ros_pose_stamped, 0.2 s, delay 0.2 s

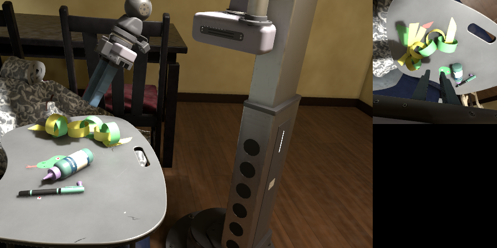R 222 477 778, 15 47 -87, -97 24 -4, 27. Camera -469 992 1108, 53 -74 -42, -79 -61 8
pose: {position: {x: 0.2223, y: 0.4768, z: 0.7776}, orientation: {x: -0.600, y: 0.758, z: 0.141, w: 0.213}}
gripper: {position: 0.0270}

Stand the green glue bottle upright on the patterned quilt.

pose: {position: {x: 0.1808, y: 0.5304, z: 0.7790}, orientation: {x: -0.691, y: 0.707, z: 0.086, w: 0.126}}
gripper: {position: 0.0500}
